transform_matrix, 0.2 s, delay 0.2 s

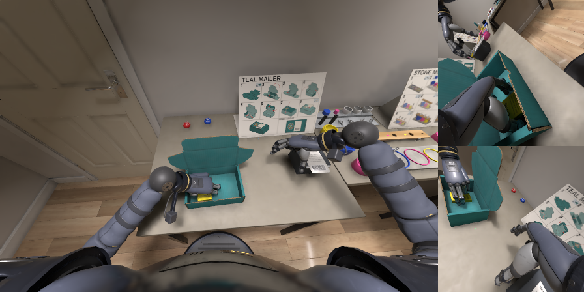R 420 -261 127, -12 13 -98, 71 71 0, 96, tips 15 -12 123, 23 106 124, 7 106 125, -10 40 66, -22 39 60. L 333 58 19, 17 2 -98, -11 99 0, 71, tips 15 -4 124, 24 -91 125, 6 -89 126, -10 -41 61, -22 -40 56. Base. Head 0 53. Camera 125 0 605, 60 0 -80, 0 -100 0
right matrix: -0.695 0.708 -0.123 0.420 0.697 0.706 0.126 -0.261 0.176 0.002 -0.984 0.127; gripper: 0.096; thumb: 0.015 -0.012 0.123; index: 0.023 0.106 0.124; middle: 0.007 0.106 0.125; ring: -0.010 0.040 0.066; little: -0.022 0.039 0.060
left matrix: -0.979 -0.110 0.172 0.333 -0.109 0.994 0.016 0.058 -0.173 -0.004 -0.985 0.019; gripper: 0.071; thumb: 0.015 -0.004 0.124; index: 0.024 -0.091 0.125; middle: 0.006 -0.089 0.126; ring: -0.010 -0.041 0.061; little: -0.022 -0.040 0.056
base: 0.000 0.000 0.000
head: 0.000 0.921

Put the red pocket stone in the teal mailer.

right matrix: -0.695 0.708 -0.123 0.420 0.697 0.706 0.126 -0.261 0.176 0.001 -0.984 0.127; middle: 0.007 0.107 0.125
left matrix: -0.979 -0.110 0.173 0.333 -0.109 0.994 0.015 0.058 -0.173 -0.004 -0.985 0.021; thumb: 0.016 -0.004 0.124; index: 0.024 -0.090 0.125; middle: 0.006 -0.090 0.126; ring: -0.010 -0.041 0.064; little: -0.021 -0.039 0.059
head: 0.001 0.920
